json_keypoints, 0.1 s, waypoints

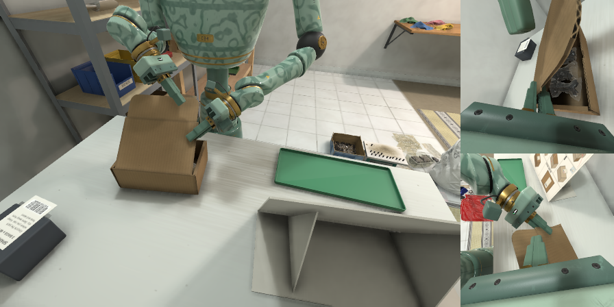R 423 11 1029, 21 63 -75, 97 -6 22, 0. L 471 54 944, 63 -65 -42, -59 -5 -80, 5. Base. Camera 903 255 1297, -73 -15 -66, -22 98 1
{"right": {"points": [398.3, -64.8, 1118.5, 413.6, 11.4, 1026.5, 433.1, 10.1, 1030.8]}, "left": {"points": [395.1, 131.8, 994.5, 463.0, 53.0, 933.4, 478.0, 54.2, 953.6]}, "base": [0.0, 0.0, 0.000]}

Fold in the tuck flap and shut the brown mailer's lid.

{"right": {"points": [376.4, -68.0, 1085.6, 391.5, 8.5, 993.8, 411.3, 7.3, 998.3]}, "left": {"points": [395.4, 132.0, 994.4, 464.1, 53.2, 934.6, 476.3, 54.3, 950.5]}, "base": [-0.5, 0.5, 0.000]}
